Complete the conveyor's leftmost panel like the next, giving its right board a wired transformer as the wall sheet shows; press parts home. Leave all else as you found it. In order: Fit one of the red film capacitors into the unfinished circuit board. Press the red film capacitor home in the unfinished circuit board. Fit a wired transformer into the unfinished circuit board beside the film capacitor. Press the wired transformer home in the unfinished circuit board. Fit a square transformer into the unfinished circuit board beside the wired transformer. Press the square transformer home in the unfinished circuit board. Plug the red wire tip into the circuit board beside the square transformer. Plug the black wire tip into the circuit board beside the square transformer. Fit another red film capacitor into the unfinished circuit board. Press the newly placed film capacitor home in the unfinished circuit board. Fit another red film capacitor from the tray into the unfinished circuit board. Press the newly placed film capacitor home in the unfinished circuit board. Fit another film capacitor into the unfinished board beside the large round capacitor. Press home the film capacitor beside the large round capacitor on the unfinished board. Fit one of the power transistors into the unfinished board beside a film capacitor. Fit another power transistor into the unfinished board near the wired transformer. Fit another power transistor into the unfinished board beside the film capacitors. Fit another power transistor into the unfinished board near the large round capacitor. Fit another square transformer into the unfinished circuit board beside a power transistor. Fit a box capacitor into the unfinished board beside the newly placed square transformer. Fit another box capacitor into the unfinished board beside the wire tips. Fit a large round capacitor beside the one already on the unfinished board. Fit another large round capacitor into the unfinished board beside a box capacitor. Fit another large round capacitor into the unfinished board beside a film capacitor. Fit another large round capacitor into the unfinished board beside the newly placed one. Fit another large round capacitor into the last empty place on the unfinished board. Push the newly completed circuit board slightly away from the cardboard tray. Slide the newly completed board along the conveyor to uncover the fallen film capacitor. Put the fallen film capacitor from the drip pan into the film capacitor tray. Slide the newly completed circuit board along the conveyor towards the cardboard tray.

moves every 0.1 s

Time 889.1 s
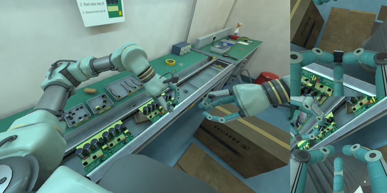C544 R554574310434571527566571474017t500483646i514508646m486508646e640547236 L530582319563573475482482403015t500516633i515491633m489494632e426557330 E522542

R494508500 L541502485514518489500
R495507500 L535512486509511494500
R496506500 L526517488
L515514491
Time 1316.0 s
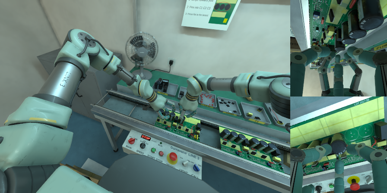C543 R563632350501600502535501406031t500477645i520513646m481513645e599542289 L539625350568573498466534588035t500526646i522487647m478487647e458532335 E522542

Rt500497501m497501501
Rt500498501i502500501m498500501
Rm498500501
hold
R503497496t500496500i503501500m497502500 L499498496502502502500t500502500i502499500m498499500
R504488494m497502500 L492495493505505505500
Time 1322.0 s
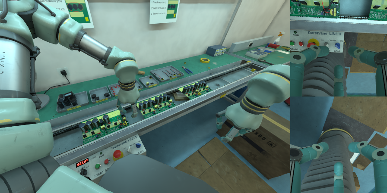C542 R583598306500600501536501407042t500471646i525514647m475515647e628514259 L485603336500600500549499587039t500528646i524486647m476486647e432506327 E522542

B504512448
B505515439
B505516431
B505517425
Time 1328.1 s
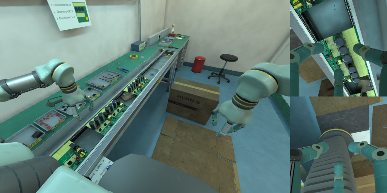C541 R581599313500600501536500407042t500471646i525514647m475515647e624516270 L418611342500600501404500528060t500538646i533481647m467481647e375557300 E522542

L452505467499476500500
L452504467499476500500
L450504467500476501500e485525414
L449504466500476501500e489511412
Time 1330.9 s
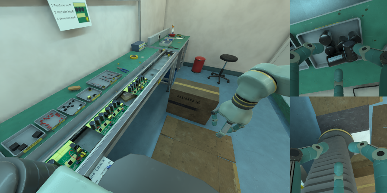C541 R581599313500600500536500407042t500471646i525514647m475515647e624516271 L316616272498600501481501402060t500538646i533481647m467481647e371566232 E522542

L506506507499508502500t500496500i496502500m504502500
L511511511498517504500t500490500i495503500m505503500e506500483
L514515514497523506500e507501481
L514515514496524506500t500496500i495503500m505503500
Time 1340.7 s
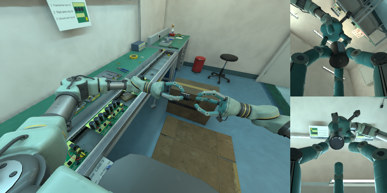C541 R565586342409504541462454420042t500471646i525514647m475515647e638575258 L545587352594503467505597525029t500522646i519489646m480489646e432573347 E522542

R502502503 B500495522
B499492534
B499489545
B499487555
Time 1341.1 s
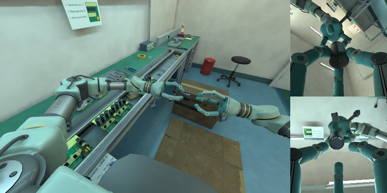C541 R565586342409504541462454420042t500471646i525514647m475515647e639575258 L545587352594503467505597525029t500522646i519489646m480489646e432573347 E522542

B500486563
B500484570
B500483575
B500482579
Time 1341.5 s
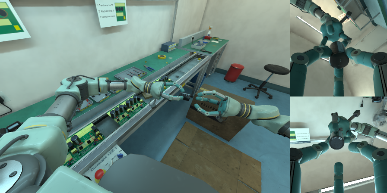C541 R565586342409504541462454420042t500471646i525514647m475515647e639574258 L545587352594503467505597525029t500522646i519489646m480489646e432573346 E522542

B500481580
B501481579
R507498493 B501482577
L507495488 B500483574
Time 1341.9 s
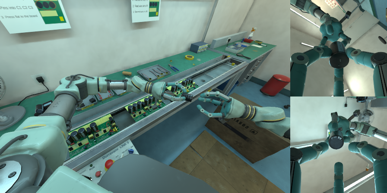C542 R567586336409505541462454420042t500471646i525514647m475515647e644573244 L548587345594503467506597524029t500522646i519489646m480489646e435571337 E522542

L505496487 B499484569
R504500493 B498486562
B498488553
B499490543
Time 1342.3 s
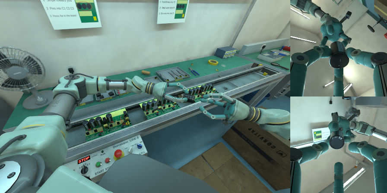C542 R568584335409503541462455419042t500471646i525514647m475515647e644573246 L548585344594504467505596526029t500522646i519489646m480489646e433570341 E522542

B500493532
B501496521
B501499509
B500500508
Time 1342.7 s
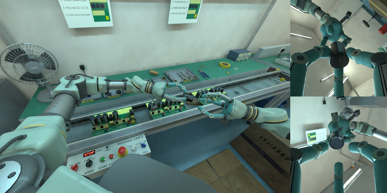C542 R567585336409504541462454420042t500471646i525514647m475515647e644573246 L548586345594503467505597525029t500522646i519489646m480489646e434571339 E522542

B500500516
B501499530
B502499542
R502503502 B503498553
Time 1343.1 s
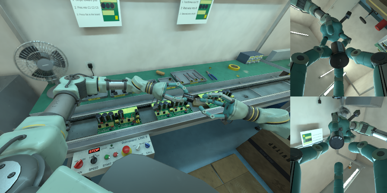C542 R568585334409504541462454420042t500471646i525514647m475515647e645573243 L548586344594503467505597525029t500522646i519489646m480489646e434570338 E522542

B505498564
B506497571
B505498575
B503498577
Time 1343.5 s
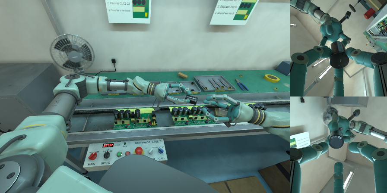C543 R571585329409504541461454420042t500471646i525514647m475515647e649572233 L551587338594503467506597525029t500522646i519489646m480489646e437569332 E522542

B503499579
B504499578
B504500576
B504500571
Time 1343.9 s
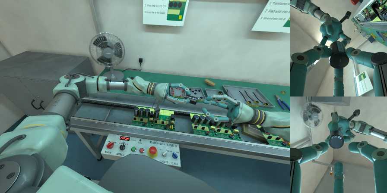C543 R571585329409504541462454420042t500471646i525514647m475515647e649573235 L551586339594503467506597525029t500522646i519489646m480489646e437569333 E522542

B504500564
B503499555
B502499545
B502499534
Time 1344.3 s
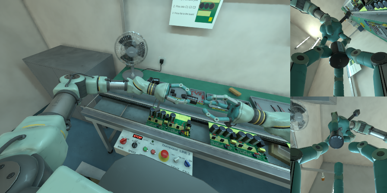C543 R571585329409504541462454420042t500471646i525514647m475515647e649573234 L551586339594503467505597525029t500522646i519489646m480489646e437569333 E522542

B501499521
B500500509
hold
hold
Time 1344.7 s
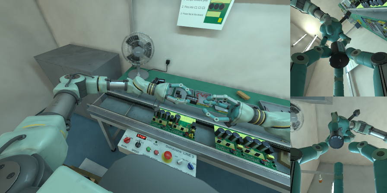C543 R571585329409504541462454420042t500471646i525514647m475515647e648573234 L551586339594503467505597525029t500522646i519489646m480489646e437569333 E522542

hold
hold
R494502504 L501500498
R487503509499499501500
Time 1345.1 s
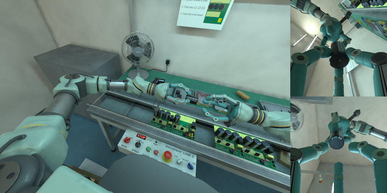C543 R569585330409504541462454420042t500471646i525514647m475515647e648573235 L551586339594503467505597525029t500522646i519489646m480489646e437569333 E522542

R483504512
R485505511 L501500498
R487504508499500500500
R489503505
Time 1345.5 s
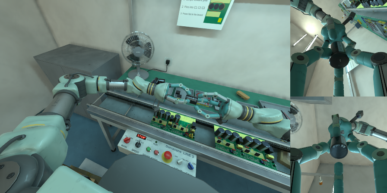C543 R563586334409504540463453420042t500471646i525514647m475515647e646574240 L551586338594503467505597525029t500522646i519489646m480489646e437569333 E522542

R492502504
R494502503
hold
hold
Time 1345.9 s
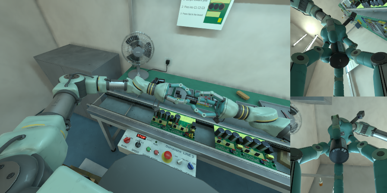C543 R561586335409504540463453420042t500471646i525514647m475515647e645574242 L551586338594503467505597525029t500522646i519489646m480489646e437569333 E522542

hold
Rt500504500i496497500m504498500
Ri495497500m504497500
Rt500504500m504497500
Rt500504500i499500499m504497500
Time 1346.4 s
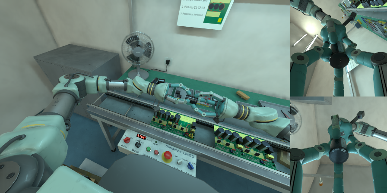C543 R561586335409504541462453420034t500475646i522513647m479512647e645574242 L551586339594503467505597525029t500522646i519489646m480489646e437569333 E522542

Rt500504500m505498500
Rt500499500m505498500
Rt500501500i498499500m501499500
Rt500508497i488493495m510494495
Rt500516494i480488491m518489490
Rt500516493i480488490m519489489
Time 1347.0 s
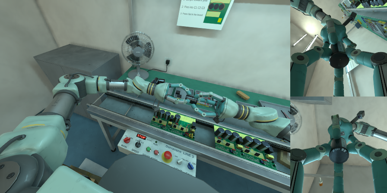C543 R561586335409504541462453420029t500477646i521512646m482510646e645574242 L551586338594503467505597525029t500522646i519489646m480489646e437569333 E522542

hold
Rm518490490
hold
Ri480489490
hold
Rt500515493i479488489m519489489
Rt500516493m520489489
Ri478487488m520489488
R501503499m521489488
R500504500t500517492i477487487m521488487
Rm522488487
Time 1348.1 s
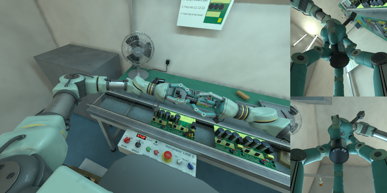C543 R560586335409504541462453420028t500478646i521512646m482510646e645575242 L550586339594503467505597525029t500522646i519489646m480489646e437569333 E522542

Rt500518492i476486487
Rt500520490i474485484m525487484
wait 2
Lt500492497i490506495m510505496
Lt500499500i499500500m501500500
Lt500501500i501499500m499499500
Lt500502500i502499500m498499500
R501502499 Lt500503500i503498500m497498500
hold
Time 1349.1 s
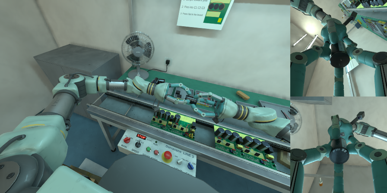C543 R560586335409504541462453420028t500478646i521512646m483510646e645575242 L550586339594503467505597525035t500526646i522488646m478488646e437569333 E522542

Lt500502499m498499500
hold
L500501499t500500499
L497501500i501499500
L493501502t500504501i505497500m496497500
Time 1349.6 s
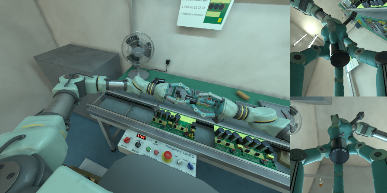C543 R560586335409504541462453420028t500478646i521512646m483510646e645575242 L550586339594503467506597525039t500528646i523487647m476487646e436569333 E522542

L489500503t500505501
L486500503
L484500504
L485500504m499499500
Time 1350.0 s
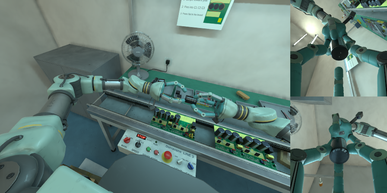C543 R560586335409504541462453420028t500478646i521512646m483510646e645575242 L545586341594503467505597525048t500532646i528484647m472484646e432568332 E522542

L488500503
L493500501
hold
hold
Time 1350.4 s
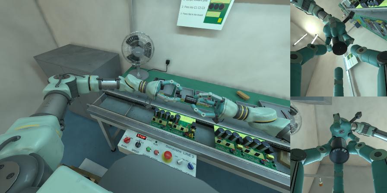C543 R560586335409504541462453420028t500478646i521512646m483510646e645575242 L541586342594503467506597525049t500533646i528484647m472484646e429568331 E522542

hold
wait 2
L502501496
Ri473484483m525488485 L503501495
hold
